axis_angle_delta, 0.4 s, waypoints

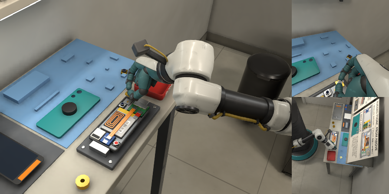R 462 -415 43, 46 16 -87, 34 -94 0, 2, tips 18 33 107, 19 55 109, 6 45 63, -10 42 56, -22 42 51. Base. Camera 352 128 548, 9 -72 -68, -98 -17 5

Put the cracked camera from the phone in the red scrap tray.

position: -3.6 -7.4 -0.3; rotation: -0.36 0.93 0.11 13.1; gripper: 0.0; thumb: 0.0 0.4 -0.3; index: 0.1 -0.7 -0.4; middle: 0.0 0.0 0.0; ring: -0.1 0.0 0.0; little: 0.0 0.0 0.0
base: 0.0 0.0 0.0
